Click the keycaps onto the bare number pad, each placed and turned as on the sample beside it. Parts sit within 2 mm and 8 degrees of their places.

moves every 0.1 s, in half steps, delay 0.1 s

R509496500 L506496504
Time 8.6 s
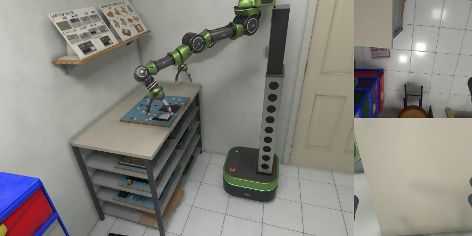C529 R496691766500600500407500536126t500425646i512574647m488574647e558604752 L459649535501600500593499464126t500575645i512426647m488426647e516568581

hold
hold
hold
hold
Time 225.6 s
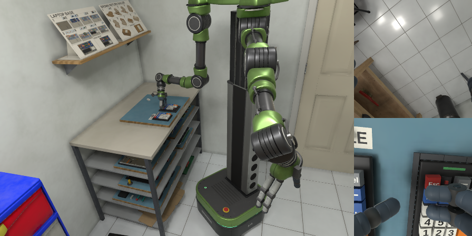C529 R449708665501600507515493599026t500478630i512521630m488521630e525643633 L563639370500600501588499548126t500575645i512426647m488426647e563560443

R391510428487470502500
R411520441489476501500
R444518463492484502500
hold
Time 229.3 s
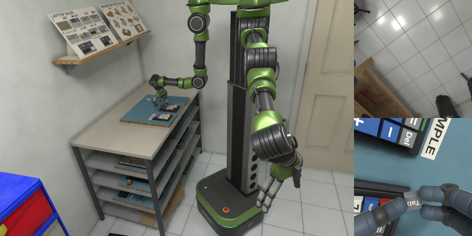C529 R443706669471595511405473483011t500486629i512514631m488514631e524643633 L563639370500600501588499548126t500575645i512426647m488426647e563560443

R535506543510380457500
R535506543505382464500
R532510538501396470500
R525514532497414475500
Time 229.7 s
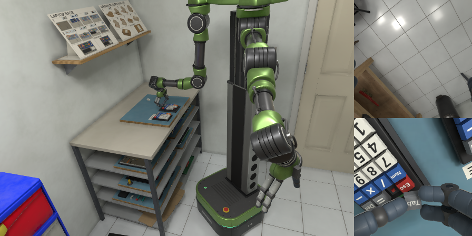C529 R448707675489599504432496427011t500486629i512514631m488514631e524643633 L563639370500600501588499548126t500575645i512426647m488426647e564560443

R516514523496444482500
hold
hold
Rt500502500i500497498m500496498
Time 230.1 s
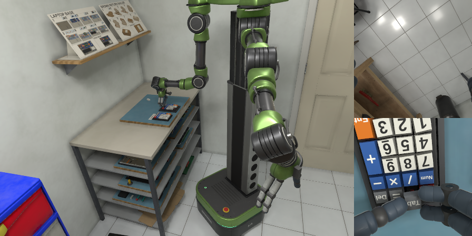C529 R452709679500600500463500407011t500486629i512514631m488514631e525644632 L563639370500600501588499548126t500575645i512426647m488426647e564560443

hold
hold
R501504502501506502500
R501510502500510500500
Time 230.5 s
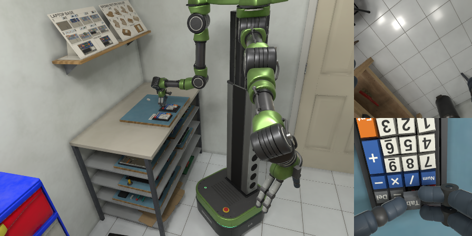C529 R452709679500600500465500406012t500485630i512514630m488514631e525644632 L563639370500600501588499548126t500575645i512426647m488426647e563560443

R501512502500510500500
R499512503
R501510502
Rt500502499i500498499m500498499
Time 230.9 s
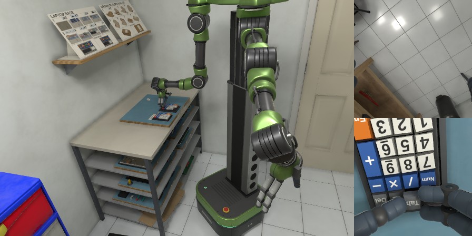C529 R452710679500600500460500408012t500485630i512514630m488514631e525643633 L563639370500600501588499548126t500575645i512426647m488426647e563560443

Rt500501500i500499500m500499500
Rt500499500i500501500m500501500
Rt500498500i500502500m500502500
Rt500496500i500504500m500504500
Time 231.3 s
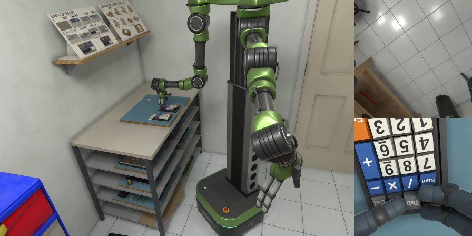C529 R452711679500600500460500408013t500484630i512514630m488514631e524643633 L563639370500600501588499548126t500575645i512426647m488426647e564560443

Rt500495500i500505500m500505500
Rt500495500i500505500m500505500
Rt500496500
Rt500497499i500502500
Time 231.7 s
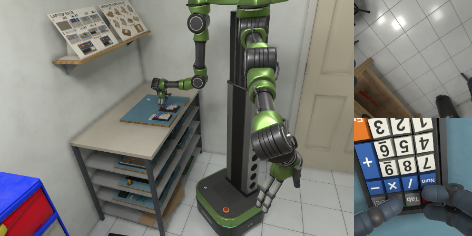C529 R452711679500600500460500408022t500480630i512519630m488519631e524643633 L563639370500600501588499548126t500575645i512426647m488426647e563560443

hold
R501500502498500501500t500500499
R500494500495500503500t500501500
R498488496487500506500
R493486486481500507500
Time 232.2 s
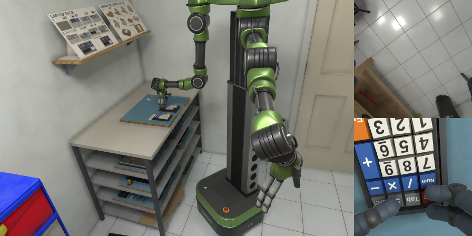C529 R452711678500600499460499408026t500477629i512521631m488521631e525643633 L563639370500600501588499548126t500575645i512426647m488426647e563560443

R490490476478500509500
R489498478481500507500
R494508487
R498518496
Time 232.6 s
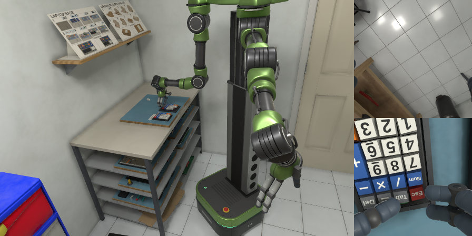C529 R450709675495599489460488409025t500478629i512521631m488521631e525643633 L563639370500600501588499548126t500575645i512426647m488426647e564560443

R500526500
R501530502
R503534501
R502534499t500497503
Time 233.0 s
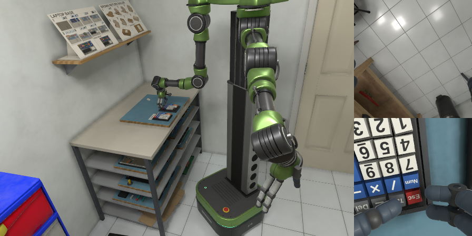C529 R450711675495599488460487409023t500480627i512521631m488521631e524643633 L563639370500600501588499548126t500575645i512426647m488426647e563560443

R501526497t500495505
R498506496t500493507
R498488496t500487508i500505500m500505500
R496478502498496501500t500479508i500510500m500510500
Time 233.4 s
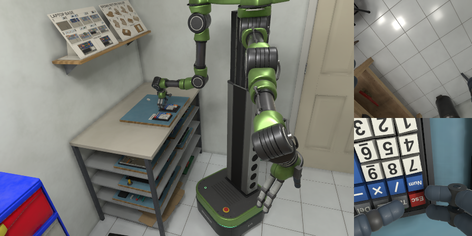C529 R450712675495599488460487409021t500482625i512521631m488521631e524643633 L563639370500600501588499548126t500575645i512426647m488426647e563560443

R493476512498492501500t500478506
R481482534500482500500t500481504
R465488560502470499500t500491501
R445494587506454499500t500504498
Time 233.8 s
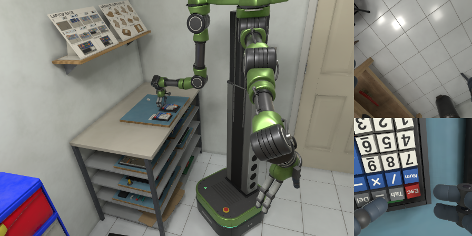C529 R448709676495599488464487408051t500461633i512530631m488530631e524644633 L562639370500600501588499548126t500575645i512426647m488426647e563560443

R427498609508440498500t500509497
R415500622511432499500
R411500628512430501500
R411498633510428502500t500502499
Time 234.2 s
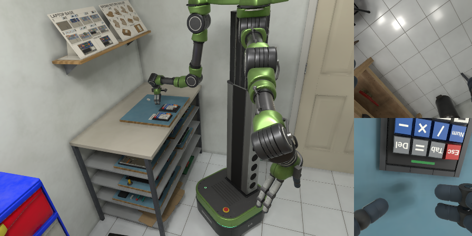C529 R439708691500599490491490401047t500466630i512530631m488530631e513642639 L563639370500600501588499548126t500575645i512426647m488426647e564560443

R413498632511428504500
R414498633511428504500
R417500630512430505500
R425510615510438506500
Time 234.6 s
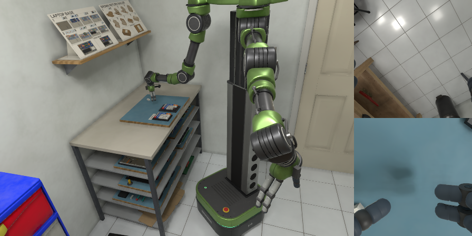C529 R425709711502600495530494405045t500468629i512530631m488530631e500637650 L563639370500600501588499548126t500575645i512426647m488426647e564560443

R438518592507450505500
R460518560504468505500
R480512532504482503500
hold
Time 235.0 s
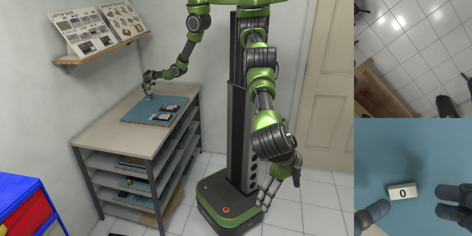C529 R414711727501600499557499418045t500468629i512530631m488530631e489629662 L563638370500600501588499548126t500575645i512426647m488426647e564560443

hold
hold
hold
R501512502
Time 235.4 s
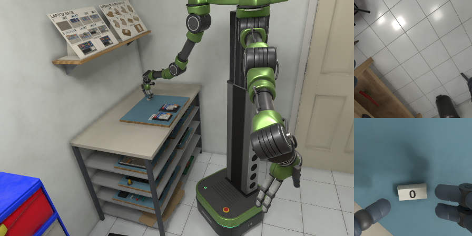C529 R413711729501600500560500420045t500468629i512530631m488530631e488628664 L563639370500600501588499548126t500575645i512426647m488426647e564560443

R498522501
R498530501
R500528500t500504500i500496500m500495500
R501522502t500505500i500495500
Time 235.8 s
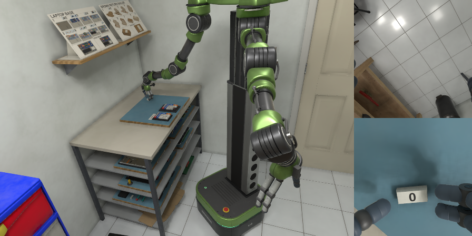C529 R413714729500600500559500420045t500468629i512530631m488530631e487627664 L563639370500600501588499548126t500575645i512426647m488426647e564560443

R503516501t500505500i500495500m500495500
Rt500505500i500495500m500495500
Rt500505500i500495500m500495500
R501498502t500501500i500499500m500499500
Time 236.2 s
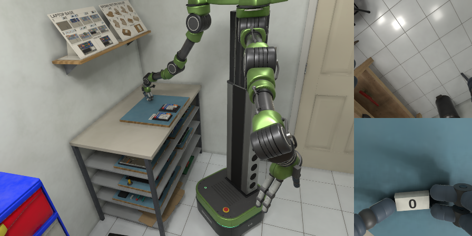C529 R413717729500600500559500420034t500474629i512525631m488525631e485626666 L563639370500600501588499548126t500575645i512426647m488426647e564560443

R501494502t500502498i500498499m500498498
R501490502i500499499
R503484501t500504499i500497499m500497499
R505468497498502501500
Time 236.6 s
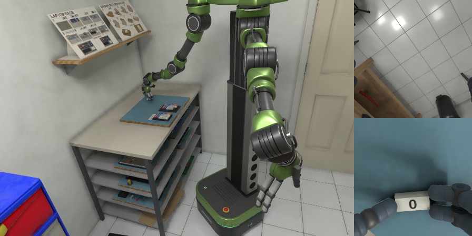C529 R413717729500600500560500420032t500475629i512524630m488524630e485626665 L563639370500600501588499548126t500575645i512426647m488426647e564560443

R514454488498506501500
R532452471500514500500
R555458449500524500500m500497499
R582474422500538500500
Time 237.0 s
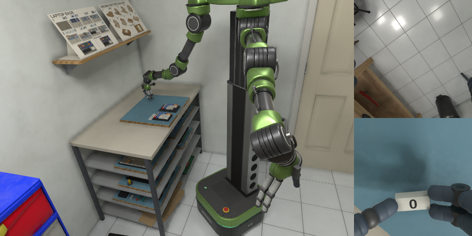C529 R415710726500600500556500417031t500476629i512523630m488523631e492632659 L563638370500600501588499548126t500575645i512426647m488426647e564560443

R603486401500548500500
R615496386500554500500
R623500382500558500500
R624500379500558500500
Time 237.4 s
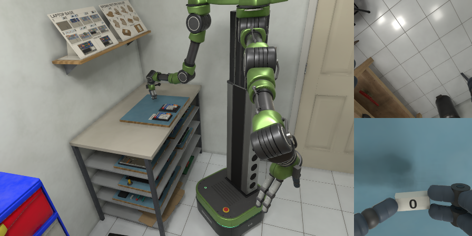C529 R428707713500600500538500407031t500476629i512523630m488523631e505639648 L563639370500600501588499548126t500575645i512426647m488426647e564560443

R624500381499558498500
R624502381499558498500
R624502381499558498500
R624502381497560499500
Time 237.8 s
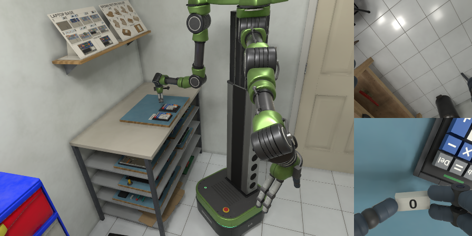C529 R447707694499600501507501400031t500476629i512523630m488523631e524643634 L563639370500600501588499548126t500575645i512426647m488426647e564560443

R622502385497558499500
R606508399499552498500
R587512419499542498500
R557512448
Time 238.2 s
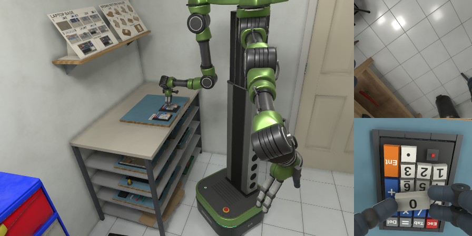C529 R466707675499600500476500403031t500476629i512523630m488523631e542642626 L563639370500600501588499548126t500575645i512426647m488426647e563560443

hold
hold
hold
hold
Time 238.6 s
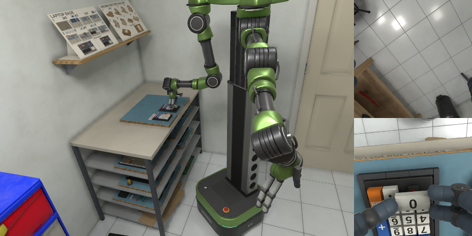C529 R473709668500600500465500406031t500476629i512523630m488523631e548641625 L563639370500600501588499548126t500575645i512426647m488426647e563560443

hold
R501506502
R501512502
R499516503
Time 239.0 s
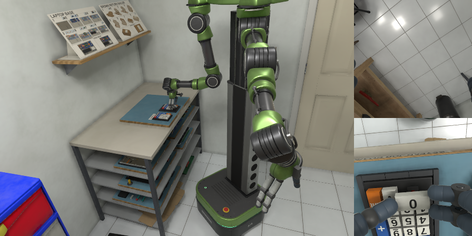C529 R473709668500600500465500406031t500476629i512523630m488523631e548641625 L563639370500600501588499548126t500575645i512426647m488426647e563560443

R499514503
R499510503
Rt500502499i500498500m500498500
R501504502t500501500i500499500m500499500
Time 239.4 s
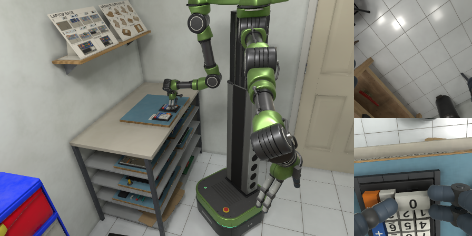C529 R473711668500600500465500406031t500476629i512523630m488523631e547641625 L563639370500600501588499548126t500575645i512426647m488426647e563560443

Rt500499500i500501500m500501500
Rt500498500i500502499m500502499
Rt500496500i500504499m500504499
Rt500495501i500504500m500504500
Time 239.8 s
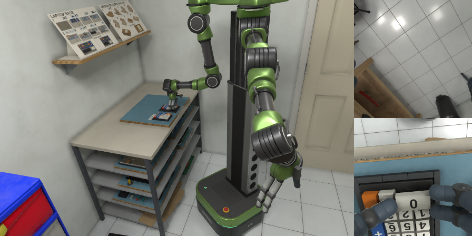C529 R473711668500600500465500406033t500475629i512525630m488525631e547641625 L563639370500600501588499548126t500575645i512426647m488426647e563560443

Rt500492501i500505500m500505500
Rt500492501
Rt500493501
Rt500494501
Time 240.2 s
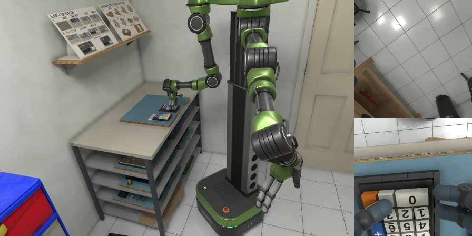C529 R473711668500600500465500406044t500469629i512530630m488530631e547641625 L563639370500600501588499548126t500575645i512426647m488426647e563560443

R502500504498498501500
R500494500495498503500
R499486494487498504500t500498501
R492484475479500508500t500500501
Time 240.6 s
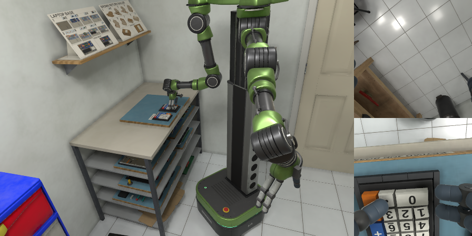C529 R473711668500600499466499406049t500465630i512530630m488531631e548641625 L563639370500600501588499548126t500575645i512426647m488426647e563560443

R487486460477500507500t500503500
R487494464481500507500
R491504478t500503499
R496516493
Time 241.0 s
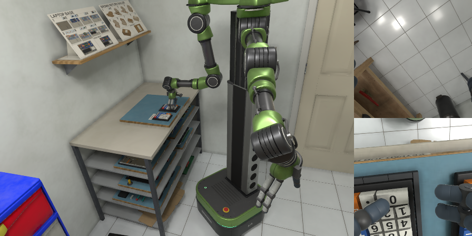C529 R471709662496599488466488407046t500467630i512530630m488531631e548641624 L563639370500600501588499548126t500575645i512426647m488426647e563560443

R500526500t500501500
R501530502
R500536500
R499534498t500498503
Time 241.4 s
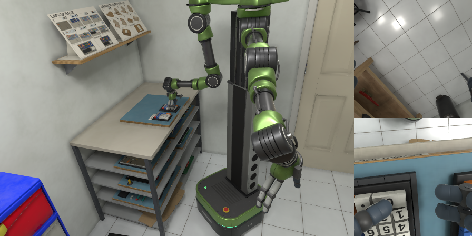C529 R471711662495599488466487407043t500470627i512530630m488531631e548641624 L563639370500600501588499548126t500575645i512426647m488426647e563560443

R499528498
R498510496t500496506
R498490496t500492508i500503502m500503502
R502474499495500498500t500491509
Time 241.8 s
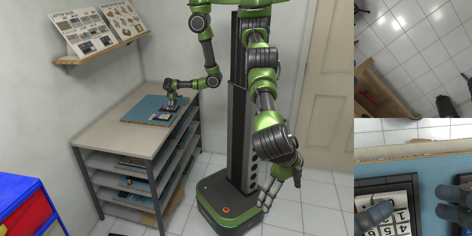C529 R471711662495599489466488407043t500471626i512530630m488531631e547641625 L563639370500600501588499548126t500575645i512426647m488426647e563560443

R506464504496502497500t500489510i500504504m500504504
R520462513498502492500t500489508i500504504m500504504
R535460521501504484500t500494505i500505506m500505506
R552448528504506476500t500500502i500504505m500504505
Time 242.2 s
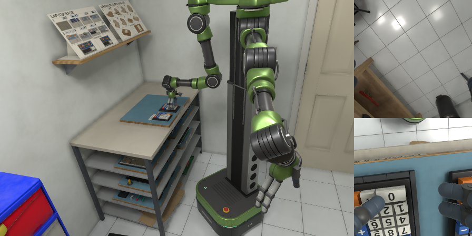C529 R472706662498599488465488407060t500458638i512536635m488536635e548641624 L562639370500600501588499548126t500575645i512426647m488426647e563560443

R561430535507508468500t500500504i500505507m500504507
R559426534507508468500m500503505
R550434529504508471500i500502504
R532458520
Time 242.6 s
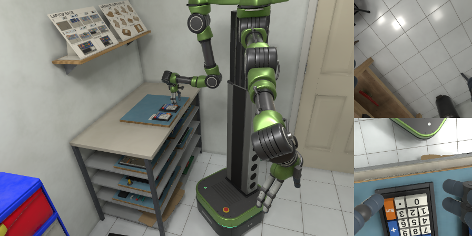C529 R481696667513599491460497408067t500458642i512542642m488541643e547641624 L563639370500600501588499548126t500575645i512426647m488426647e563560443

hold
R508492507
R504498505501500497500
R502498504
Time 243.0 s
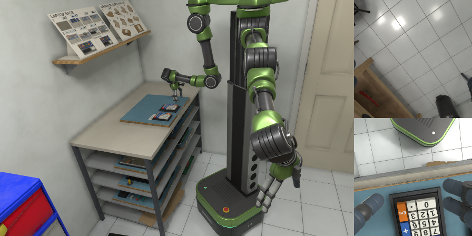C529 R485692668518598491458499409067t500458642i512542643m488541643e546641624 L563639370500600501588499548126t500575645i512426647m488426647e563560443

hold
hold
hold
hold
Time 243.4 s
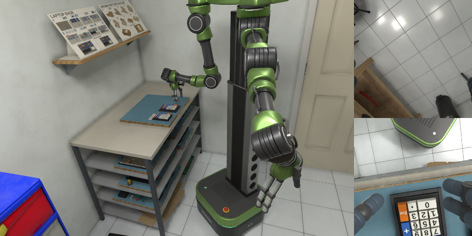C529 R485692668519598491458500409067t500458642i512542643m488541643e546642624 L563639370500600501588499548126t500575645i512426647m488426647e563560443

hold
hold
hold
hold
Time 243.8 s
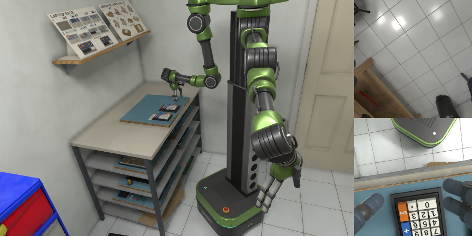C529 R485692668519598491458500409067t500458642i512542643m488541643e546642624 L563639370500600501588499548126t500575645i512426647m488426647e563560443

hold
hold
hold
hold
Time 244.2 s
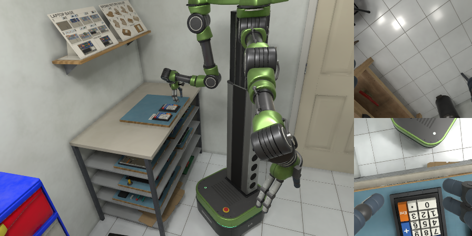C529 R485692668519598491458500409067t500458642i512542643m488541643e546642624 L563639370500600501588499548126t500575645i512426647m488426647e563560443

done
